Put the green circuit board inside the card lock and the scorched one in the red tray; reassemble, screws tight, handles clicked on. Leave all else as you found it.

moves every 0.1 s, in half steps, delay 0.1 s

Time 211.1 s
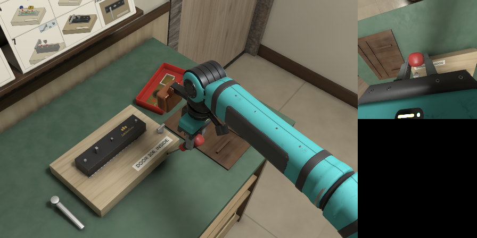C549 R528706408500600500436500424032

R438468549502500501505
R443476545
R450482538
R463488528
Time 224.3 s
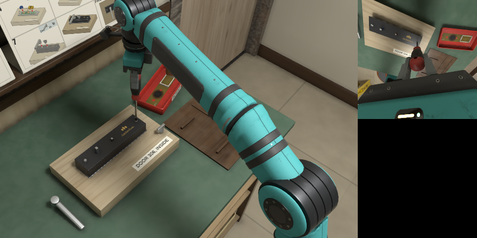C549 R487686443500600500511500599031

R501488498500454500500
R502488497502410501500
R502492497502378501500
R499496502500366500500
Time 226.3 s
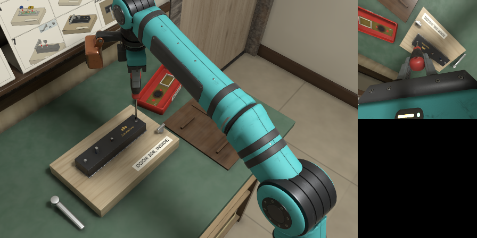C549 R486684443500600500528500404031

R502498497500362500500
R504496498500362500500
R504496498500362500500
R502498497501368498500
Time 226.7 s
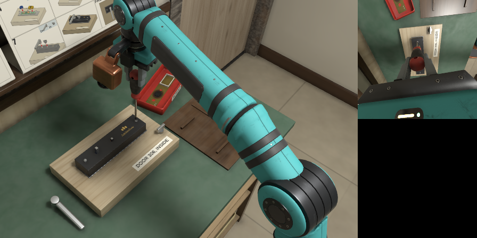C549 R486685443500600500590500456031

R501506496501408498500
R501512496501460498500
R501510498500530500500
R500506497500586500500
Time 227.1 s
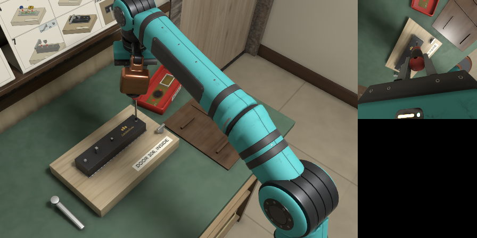C549 R486685442500600500599500514031

R500506503497624500500
R497504498500638500500
R500504500499640502500
R498504499500640500500
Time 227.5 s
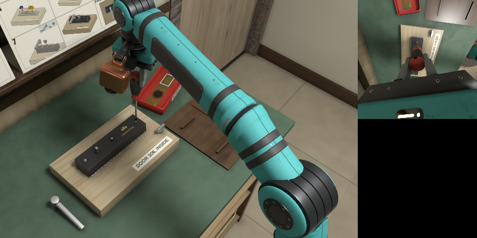C549 R486686443500600500590500456031

R502504501499640502500
R499504502500642500500
R501504498502642501500
R501504498502642501500
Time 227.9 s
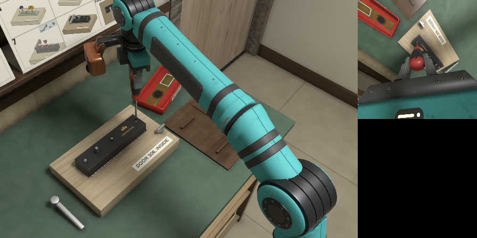C549 R486686443500600500528499404031

R501504498502640501500
R500504500500640500500
R500504500500640500500
R502504501500642500500
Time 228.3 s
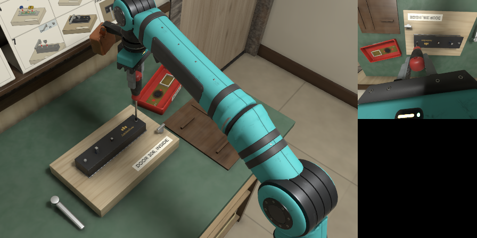C549 R486686443500600500448500415031

R502504501500642500500
R502504501500642500500
R501504498501640498500
R501504498501640498500
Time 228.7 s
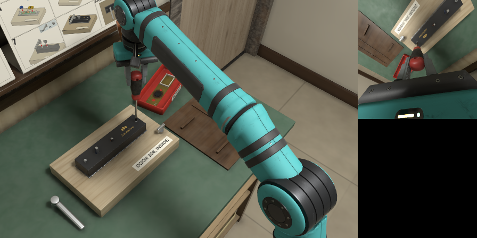C549 R486686443500600499402499481031

R501504498501640498500
R500504497501642498500
R500504497501642498500
R500504497501642498500
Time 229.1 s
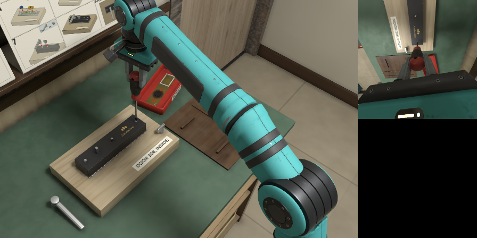C549 R487686443500600500420500560031

R501504498500642500500
R501504498500634500500
R501504498500594500500
R501504498500550500500
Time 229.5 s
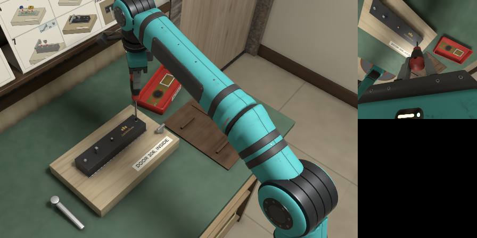C549 R487686443500600500490500599031

hold
hold
hold
hold
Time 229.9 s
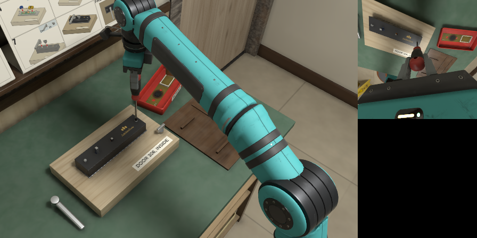C549 R487686443500600500511500599031

R501496498
R501490498500494500500
R502488501500456500500
R504488498502410501500
R502494497502376501500
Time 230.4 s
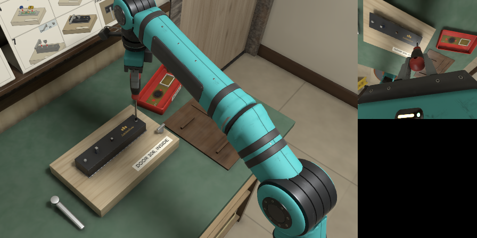C549 R487685443500600500497500600031

R502496497502364501500
R497496500500362500500
R499496502500362500500
R497498500500362500500
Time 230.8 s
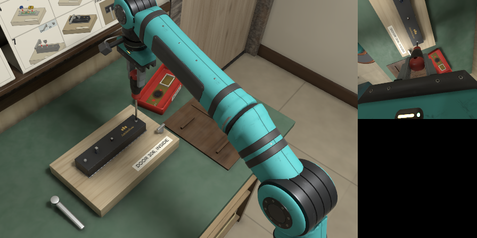C549 R487685443500600500426500568031

R501498496502362501500
R501496496502362501500
R501496496502362501500
R501496496502360501500
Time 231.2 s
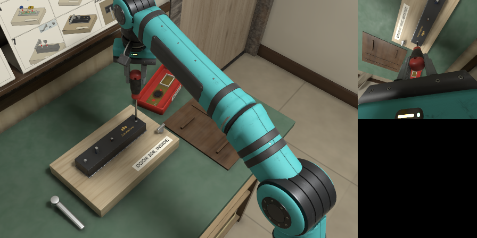C549 R486685443500600500400500492031

R500498497500360500500
R500496497500360500500
R500496497500362500500
R501496496500362500500
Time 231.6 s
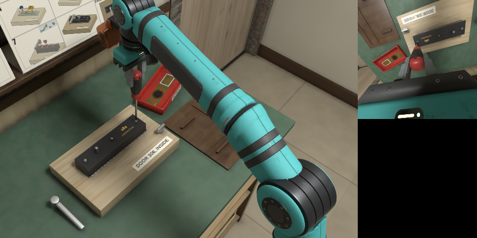C549 R486685443500600500439500420031

R501496496500362500500
R502498497500362500500
R502498497500360500500
R502498497500360500500
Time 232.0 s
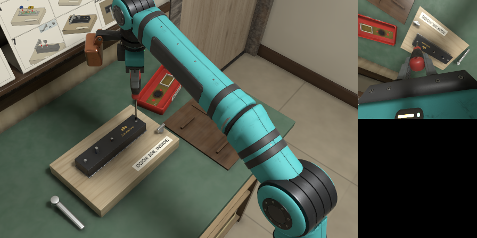C549 R486685443500600501517501402031

R502496497500360500500
R501496498498362499500
R502496501498362499500
R504498498500362500500
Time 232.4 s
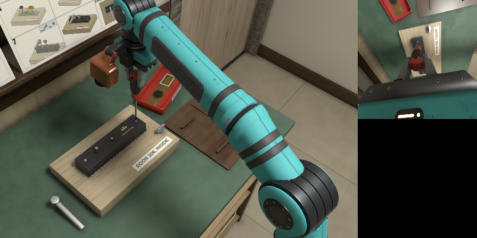C549 R486685442500600500585500447031

R503498500500368500500
R501504496501408498500
R500510497501460498500
R498512496501530498500
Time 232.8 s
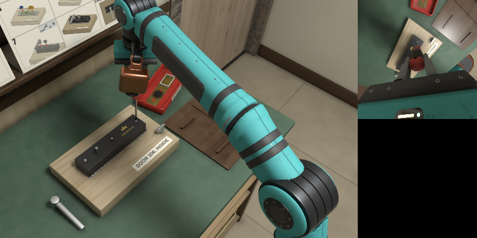C549 R486685443500600500599500513031

R500506497500586500500
R503506500499624502500
R500504500499638502500
R502504501499640502500
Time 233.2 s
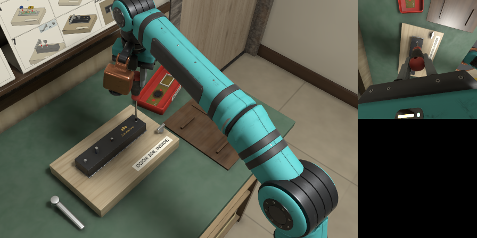C549 R486686442500600500594500465031

R498504499500640500500
R498504499500640500500
R500504500500640500500
R501504498502640501500
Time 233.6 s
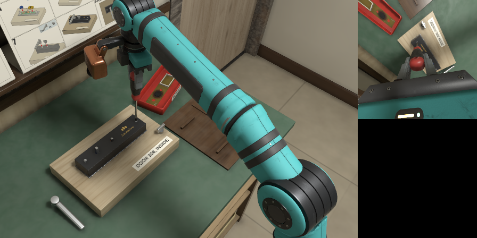C549 R486686443500600500538500407031

R501504498502642501500
R501504498502642501500
R500504500500642500500
R500504500500640500500
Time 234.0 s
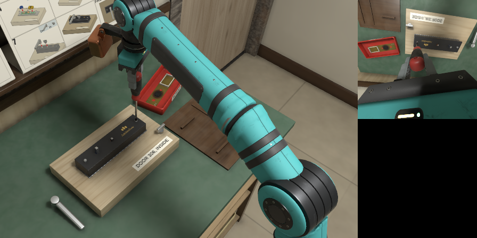C549 R486686443500600500457500410031

R502504501500640500500
R502504501500640500500
R502504501500640500500
R500504500501640498500
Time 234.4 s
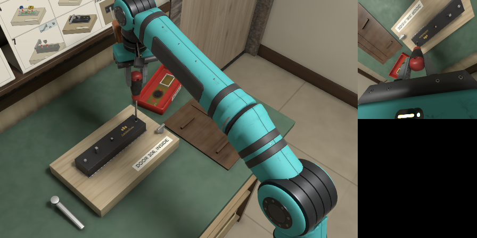C549 R487686443499600499404499471031

R501504498501640498500
R501504498501642498500
R501504498501642498500
R500504497501642498500
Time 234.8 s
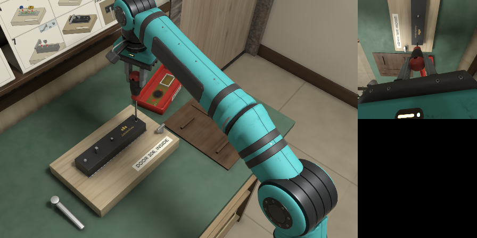C549 R487686443500600499414500551031

R500504497501640498500
R504504498500640500500
R501504498500632500500
R501504498500594500500
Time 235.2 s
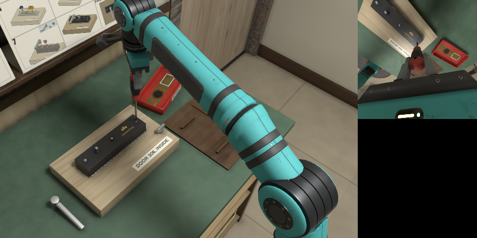C549 R487686443500600500480500598031

R500504497501550498500
R501504498500518500500
R503504500
hold
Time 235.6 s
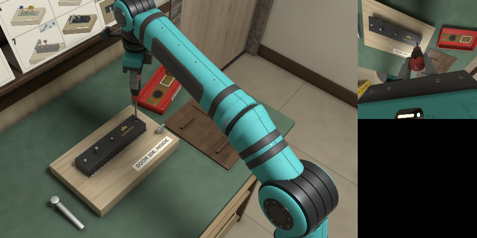C549 R487686443500600500511500599031

hold
R501496498
R500490497501494498500
R498488499501454498500
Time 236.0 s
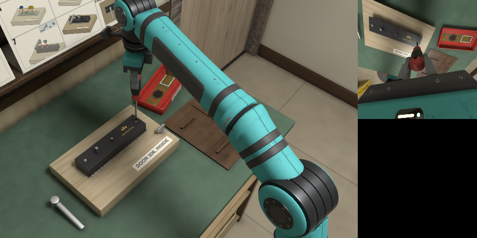C549 R487686443500600500511501599031

R501488496503410500500
R502492497502376501500
R501496498500366500500
R500498500500362500500
